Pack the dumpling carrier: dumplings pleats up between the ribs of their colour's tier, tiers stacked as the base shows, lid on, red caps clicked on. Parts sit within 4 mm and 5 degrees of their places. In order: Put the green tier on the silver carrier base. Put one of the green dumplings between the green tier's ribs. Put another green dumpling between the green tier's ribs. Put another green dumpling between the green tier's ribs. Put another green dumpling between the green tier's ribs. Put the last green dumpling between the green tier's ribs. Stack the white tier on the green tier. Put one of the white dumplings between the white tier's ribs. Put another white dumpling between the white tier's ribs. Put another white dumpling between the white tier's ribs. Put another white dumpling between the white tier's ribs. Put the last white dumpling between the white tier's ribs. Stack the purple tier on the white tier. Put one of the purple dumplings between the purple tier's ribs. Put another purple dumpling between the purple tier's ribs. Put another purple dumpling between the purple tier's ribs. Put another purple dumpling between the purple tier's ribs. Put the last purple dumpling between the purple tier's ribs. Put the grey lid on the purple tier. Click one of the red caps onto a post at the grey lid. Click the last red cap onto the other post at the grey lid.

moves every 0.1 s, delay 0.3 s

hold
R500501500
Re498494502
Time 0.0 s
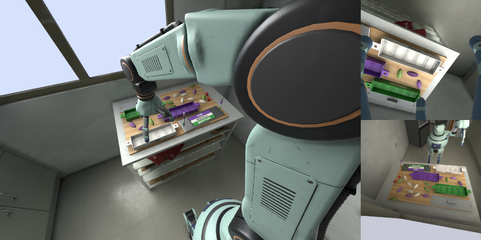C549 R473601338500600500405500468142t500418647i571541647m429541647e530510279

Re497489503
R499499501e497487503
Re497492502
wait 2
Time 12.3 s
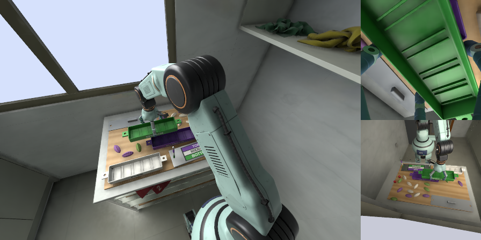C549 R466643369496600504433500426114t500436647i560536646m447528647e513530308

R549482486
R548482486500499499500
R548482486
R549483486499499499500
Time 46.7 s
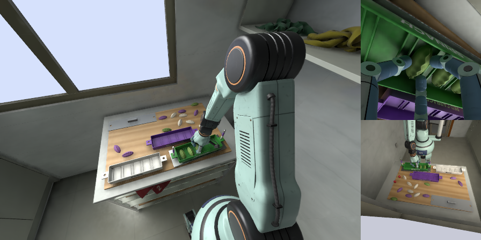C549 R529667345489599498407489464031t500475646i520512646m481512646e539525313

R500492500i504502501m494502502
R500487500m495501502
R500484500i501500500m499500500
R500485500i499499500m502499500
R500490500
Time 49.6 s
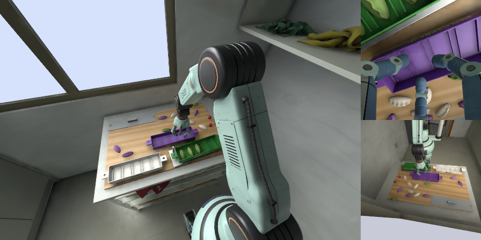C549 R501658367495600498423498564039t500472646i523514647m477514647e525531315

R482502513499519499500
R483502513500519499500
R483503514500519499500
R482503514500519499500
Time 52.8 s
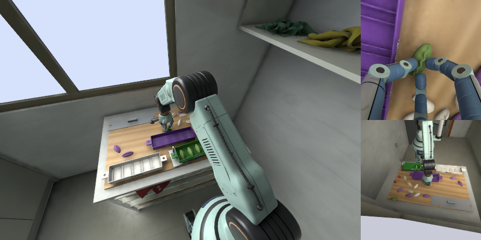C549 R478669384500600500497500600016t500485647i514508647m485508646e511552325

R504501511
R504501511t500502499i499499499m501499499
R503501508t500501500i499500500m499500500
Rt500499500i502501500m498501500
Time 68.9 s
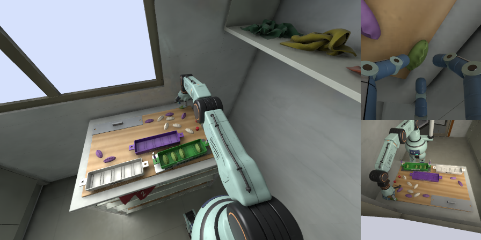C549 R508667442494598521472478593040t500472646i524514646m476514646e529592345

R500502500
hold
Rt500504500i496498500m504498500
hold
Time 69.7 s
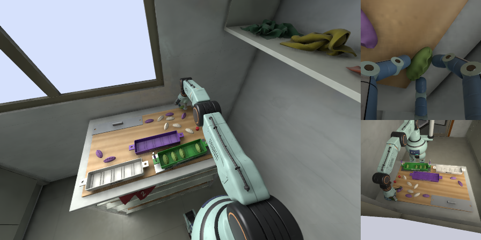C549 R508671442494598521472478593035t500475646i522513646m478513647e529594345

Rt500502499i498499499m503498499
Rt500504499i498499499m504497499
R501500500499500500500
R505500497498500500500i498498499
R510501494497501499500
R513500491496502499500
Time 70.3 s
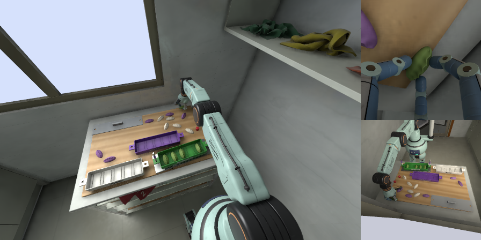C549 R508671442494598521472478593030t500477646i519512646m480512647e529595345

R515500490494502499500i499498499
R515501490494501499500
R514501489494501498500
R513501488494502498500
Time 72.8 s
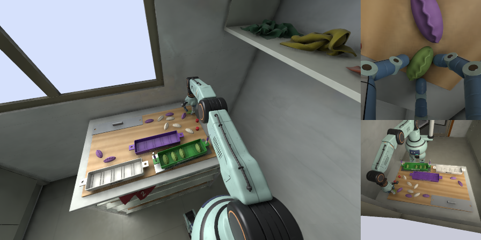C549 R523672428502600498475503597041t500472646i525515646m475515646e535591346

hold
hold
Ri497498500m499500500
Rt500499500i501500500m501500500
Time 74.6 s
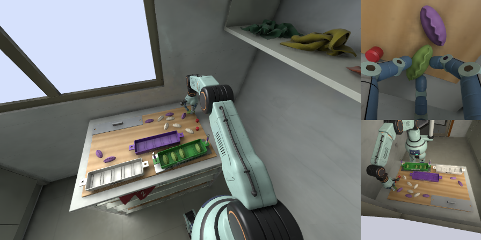C549 R522664418502600499492501600029t500477646i519511645m481511645e534567341

R498496462500518499500t500505498
R498496462500518498500
R498495462501518498500
R498495462501518499500
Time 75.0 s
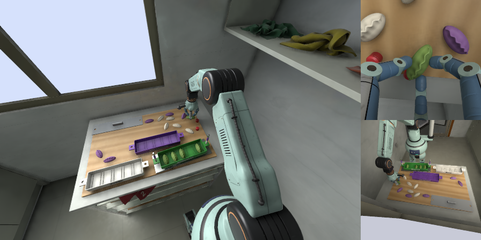C549 R521662402504600499519500598029t500477646i519511646m481511646e532550332

R497495462501518499500
R498496462501519499500
R498496462501519499500
R498495462501518499500
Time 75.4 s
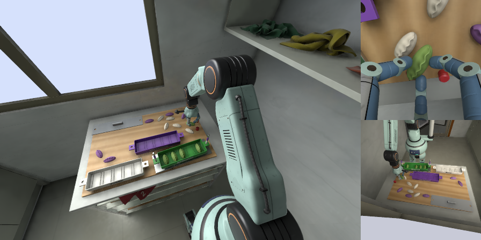C549 R520660385506600501545497589028t500477646i519511646m481511646e531538324

R497495462501518498500
R497496462501518498500
R498496462501518499500
R498495463501518499500
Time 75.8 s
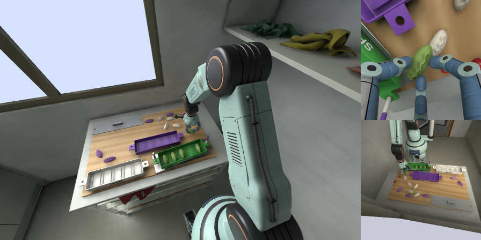C549 R519658368508600501568494573028t500477646i519511646m481511646e530529315

R498496463502518499500
R497497464502517499500
R498500470501515500500
R499503477501512500500
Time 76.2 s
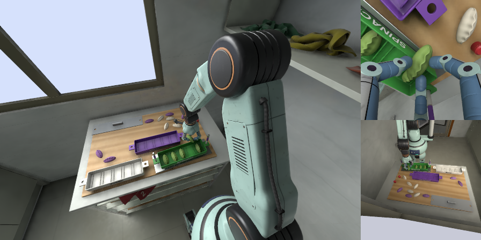C549 R518656352510600502585491552028t500477646i519511646m481511646e529522306

R499511486500507500500
R499517494
R500519499
R500516500500500500500t500505498i498497499m503495498
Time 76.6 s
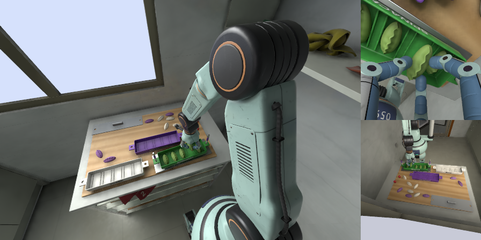C549 R517658342510599502593490536028t500477646i519511646m481511646e528520303

R500509500
R500503500
hold
hold
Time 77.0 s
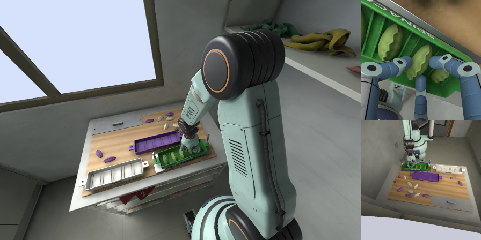C549 R517665341510599502593490536028t500477646i519511646m481510646e526524307

R501504500501500500500m503496498
R502507500502499500500t500504498i499498499m502497498
R501505500t500503499i501499500m501498499
R500502499t500502499m500499500
Rt500501499i502500500
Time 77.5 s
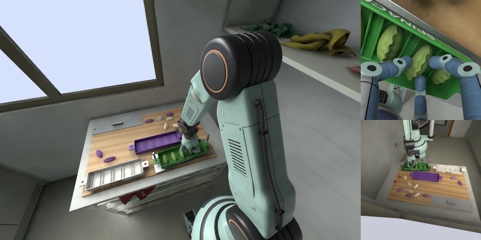C549 R518666341510599503593489536028t500477646i519511646m481510646e526525308

R500500500m499500500
Rt500501500
Rt500500501i499501500m500501500
Rt500499501i499501500
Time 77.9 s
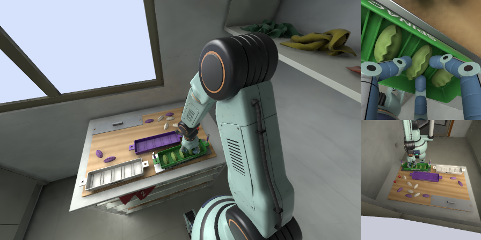C549 R518667341510599504592489537029t500477646i520511646m481511646e526525308

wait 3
Rt500504500i498499501m503498501
hold
Ri498498501
Ri501500500m504498500
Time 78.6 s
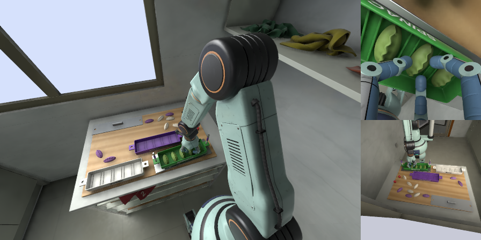C549 R518667341510599504592489537029t500478646i520512646m481511646e526525308

R501500500500498500500t500499500m505497500
R502500500499496500500t500495500i502501500m495503500
R501500500499496500500t500492500i504502500m491505499
R501501500500498500500i503502500
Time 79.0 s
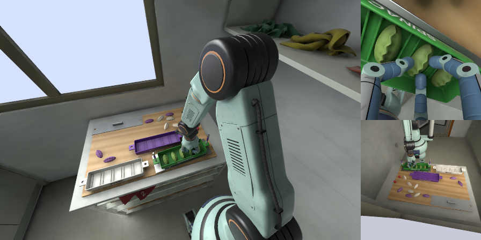C549 R518667341510599504592489537025t500480646i519511647m484509647e526525308

Rt500497500m495503500
R500500500
R500497500i503501500m496502501
R500493500i503501501
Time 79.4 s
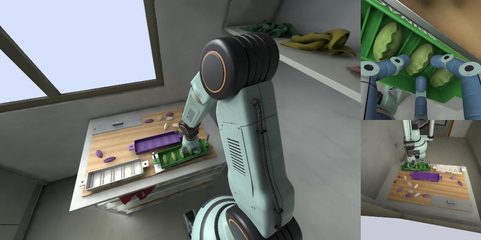C549 R518667341510599504591489541035t500473646i521513646m480512646e526525308

R500487500
R500483500m500499500
R500485500i499500500m501499500
R500489500
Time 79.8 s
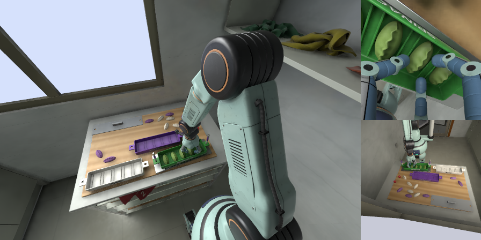C549 R518664341510599504591489541039t500473647i524514647m476514647e527523306

R500495500
hold
hold
R499494500500499500500t500501500i498498499m501499500
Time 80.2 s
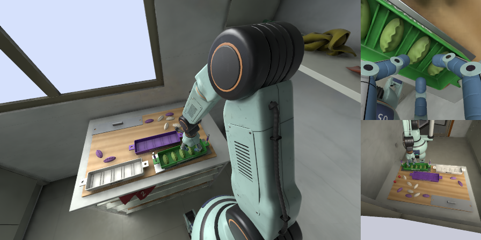C549 R518659341510599504591489541038t500473647i523514647m477513647e529520302

R499489499500497500500
R497490499499492500500
R495493498499488500500t500501500m501500500
R494497498499484501500m501500500
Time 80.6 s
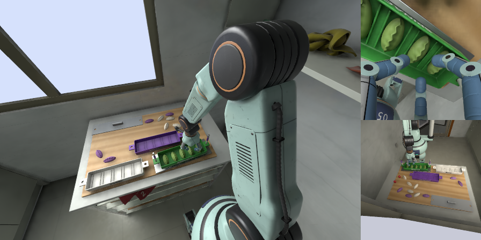C549 R518657341510599504590489543036t500474646i522513646m477513647e529519300

R493500497498482501500
R492501497498481500500i499500500m501499500
R492501497499481500500i500501500m501500500
R493501497499481501500t500501500i499500500m501499500
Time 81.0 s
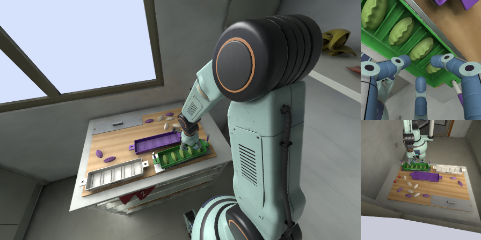C549 R515655340508600504578491562034t500474646i522512646m478513646e529518299

R493501498499482501500i500500501m499500500
R493502498499482500500
R492502497499481500500m499500500
R492502497499481501500
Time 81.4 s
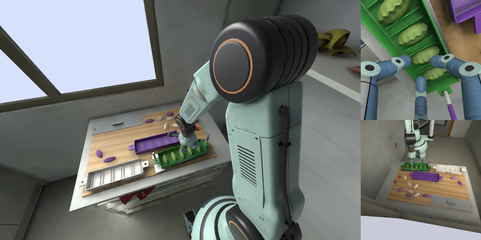C549 R513655339507600504560492580033t500475646i521512646m479512646e528518298

R493501497499481501500
R493501497499482500500
R493501497499482500500
R492502497499481500500
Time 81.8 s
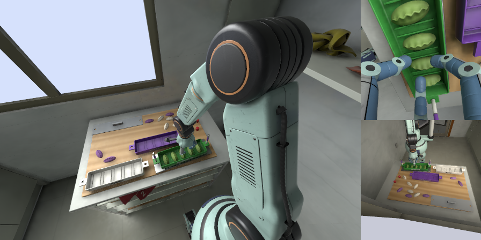C549 R509656338505600505532494595033t500475646i521512647m478512646e527518298

R492502497500481501500
R493501498500482501500
R493501497500481500500
R493502497500481500500
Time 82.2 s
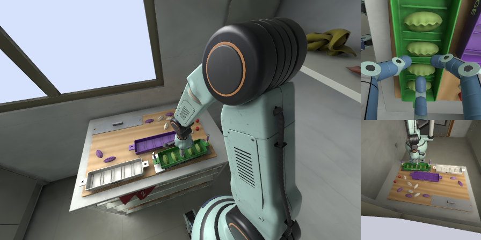C549 R505657336503600505504495600033t500475646i521512647m478512646e525518298

R493502497499481500500
R493501498499482500500
R492501498500482501500
R492501497500482501500
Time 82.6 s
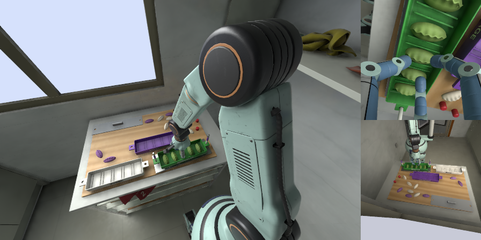C549 R502657335502600505476495597033t500475646i521512647m478512646e524519298

R493501497500481500500
R493502497500481500500
R493502497501481500500
R493501497501481500500
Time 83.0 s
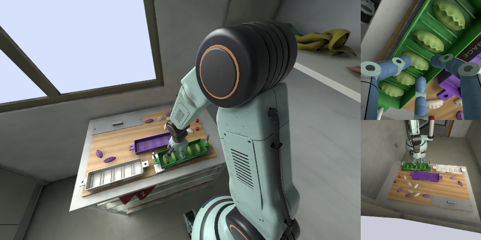C549 R499658334500600506450495586033t500475646i521512647m478512646e523519297

R492501497500482500500
R493502497500483501500
R494502498500485501500
R496501498501489500500
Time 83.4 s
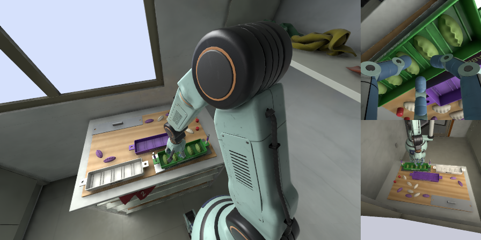C549 R496658333499600506427495569033t500475646i521512647m478512646e521519297

R497500499501493500500
R498500499500496500500
hold
hold
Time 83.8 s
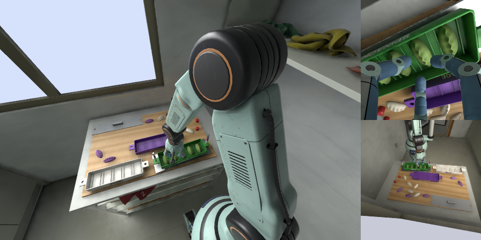C549 R494659332497600507417494555033t500475646i521512647m478512646e521520297

R501505501500501500500
R501510501500502500500
R501513501
R500513500
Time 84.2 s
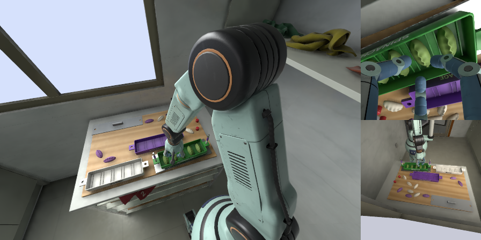C549 R494660332497600506416494554033t500475646i521512647m478512646e520520298

R500511499
R500509500
R500505500
hold
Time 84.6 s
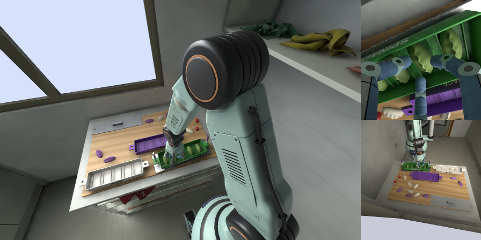C549 R494665332497600506417494555033t500475646i521512647m478512646e518523301

hold
Rt500505500i495497500m504498500
hold
R500501500i495497499m504498500
Rt500505500i495497499m504498500
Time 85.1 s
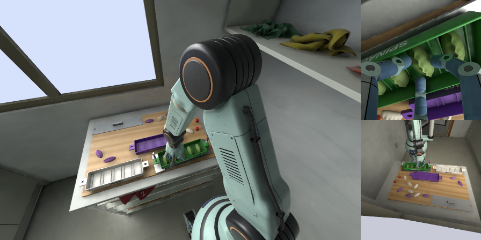C549 R494666332497600506417494555032t500476646i521512647m479512646e517524302

Ri495497500m504498500
Rt500499500m500501500
Rt500502499i497498499m503498499
Rm503498498
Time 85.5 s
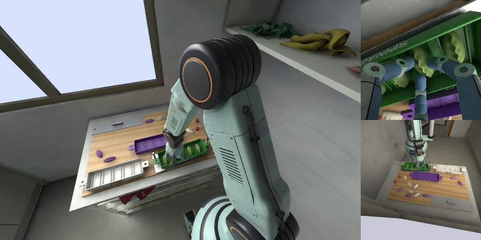C549 R494667332497600506417494555022t500481647i516509647m482510647e517524302

Ri498499498
hold
Rm503499499
hold
hold
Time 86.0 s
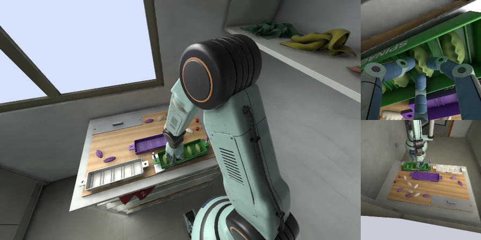C549 R494667332497600506417494555021t500482646i515509647m483509646e517524302

R500500500500502500500
R500500500500503500500
R499500500500503500500
hold
R499500500500502501500
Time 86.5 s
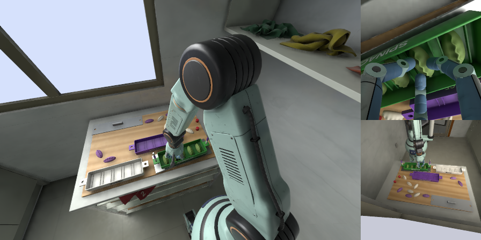C549 R494666332497600506418494557020t500482646i515509647m484509646e517524302

R499501500500503501500
R499501500500504500500
R499500500499503500500
R499500500499503500500
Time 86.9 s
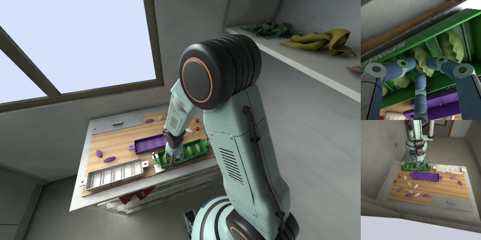C549 R493667332497600507420493560020t500482646i515509647m484509646e517524302

R500500501500503500500
Rt500499500i500500499m500501500
R500501500t500496500i503501500m498502500
Rt500495500i505503500m496503500
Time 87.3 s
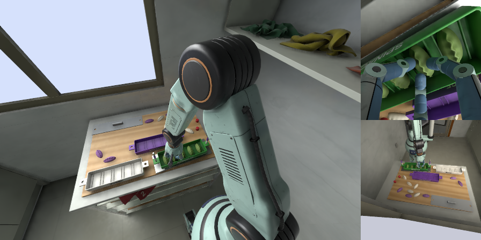C549 R493666332497600506423494564020t500482646i515509647m484508646e517524302

Rt500495500
hold
R500499500
R500493500
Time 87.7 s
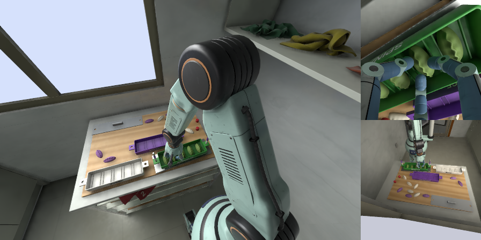C549 R493667332497600506423494564028t500478646i519511646m481511646e516525302

R500487500
R500484500
R500485500
R500491500
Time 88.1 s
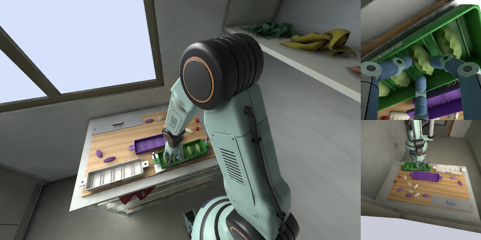C549 R493664332497600506424494564031t500476646i520512647m480511646e518523300

R500497500
hold
hold
R499499499500503500500t500499500i502501500m498501500
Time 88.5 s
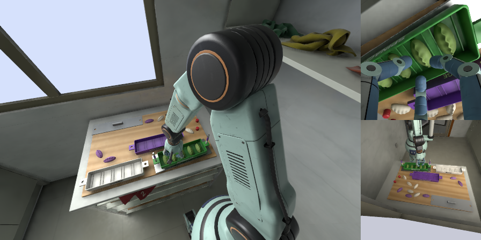C549 R493660332497600506423494564031t500476646i520512647m480511646e520520298

R497499499500506501500
R495498498499510502500
R494498498499514502500
R493497497499517502500
R492497497499518502500
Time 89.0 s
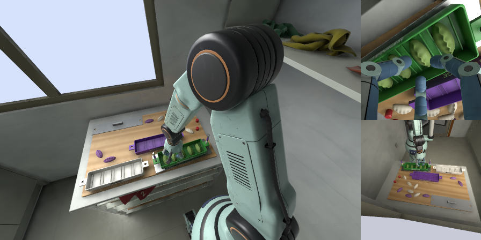C549 R492659332497600506428493569033t500476646i521513647m479512646e520520297

R492496496499519502500
R492496496498519502500
R492497496498519502500
R492497497498519502500
